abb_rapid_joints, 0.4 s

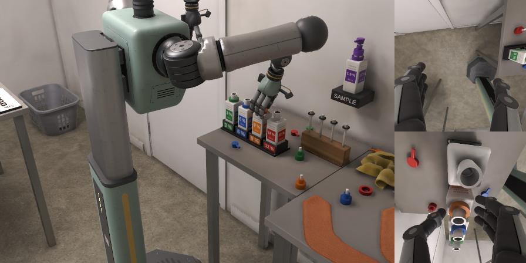R joints 103 25 -113 101 -57 16 -32, 499 -32 1001, -9 26 -96, -94 -35 -1, 55, tips 0 -38 145, 23 37 147, 0 36 146, -23 36 147. L joints -16 128 14 114 -68 31 -140, 442 428 1158, 0 0 -100, 0 -100 0, 126, tips 0 76 145, 23 -74 147, 0 -74 147, -23 -74 147. Torso joints 813. Base. Camera -411 -1212 1720, 41 78 -48, 88 -48 -3
T_ROB_R: MoveAbsJ [102.6,25.0,-112.5,101.5,-56.9,16.0,-32.2], vmax, fine, tool0;
T_ROB_R: g_MoveTo 55.4;
T_ROB_R: Set_thumb [0.0,-37.6,145.5];
T_ROB_R: Set_index [23.0,37.3,147.2];
T_ROB_R: Set_middle [0.0,35.5,146.3];
T_ROB_R: Set_ring [-23.0,35.7,146.8];
T_ROB_L: MoveAbsJ [-16.3,128.3,14.4,113.7,-68.3,30.7,-139.8], vmax, fine, tool0;
T_ROB_L: g_MoveTo 126.1;
T_ROB_L: Set_thumb [0.0,75.7,144.9];
T_ROB_L: Set_index [23.0,-74.1,146.5];
T_ROB_L: Set_middle [0.0,-74.1,146.5];
T_ROB_L: Set_ring [-23.0,-74.1,146.5];
Set_torso [813.1];
Set_base [0.0,0.0,0.0];

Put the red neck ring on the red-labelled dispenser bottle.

T_ROB_R: MoveAbsJ [103.0,25.1,-112.3,101.7,-57.3,16.4,-32.0], vmax, fine, tool0;
T_ROB_R: g_MoveTo 56.4;
T_ROB_R: Set_thumb [0.0,-38.0,145.5];
T_ROB_R: Set_index [23.0,36.3,147.1];
T_ROB_R: Set_middle [0.0,35.7,146.0];
T_ROB_R: Set_ring [-23.0,36.0,146.8];
